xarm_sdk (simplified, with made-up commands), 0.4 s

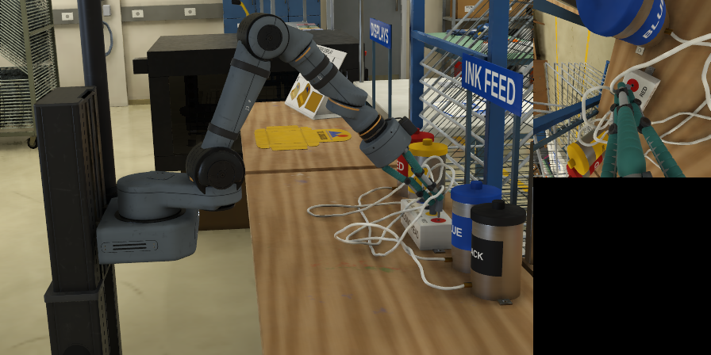R 687 27 118, 65 1 -76, -37 -87 -33, 11. Base. Camera 252 -1712 636, 4 97 -25, 100 -5 -3
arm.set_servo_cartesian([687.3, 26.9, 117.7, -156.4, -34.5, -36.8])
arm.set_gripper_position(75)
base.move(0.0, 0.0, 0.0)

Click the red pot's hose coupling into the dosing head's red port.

arm.set_servo_cartesian([687.0, 25.9, 103.9, -156.4, -34.6, -36.8])
arm.set_gripper_position(0)
base.move(0.1, 0.0, 0.0)
